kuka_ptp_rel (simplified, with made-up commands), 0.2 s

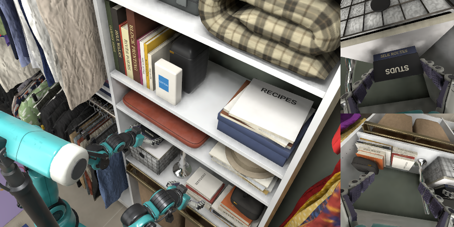R joints 9 -29 112 8 49 -12, 432 -217 275, 67 0 -74, 1 100 0, 116. L joints -5 10 145 -7 32 8, 598 141 222, 85 -2 -53, 2 100 0, 113. Torso joints 111. Camera -101 -544 1450, 52 42 -74, 63 -78 0

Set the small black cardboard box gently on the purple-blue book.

L: PTP_REL {A1 0.04, A2 0.02, A3 0.13, A4 0.04, A5 -0.08, A6 -0.04}
L: GRIP(116.0)
